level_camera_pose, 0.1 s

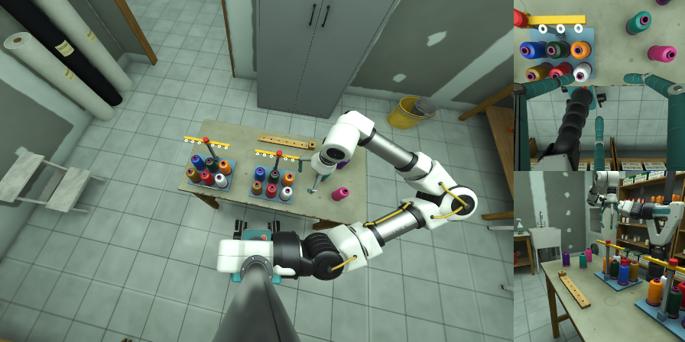R 222 716 243, 0 100 0, 74 0 -67, 89, tips 0 -51 200, 44 25 199, -44 25 199. Base. Camera 1033, 0 93 36, 100 1 0
R555679311500600500574500433089t500500500i500500500m500500500 B500500500

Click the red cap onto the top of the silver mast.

done
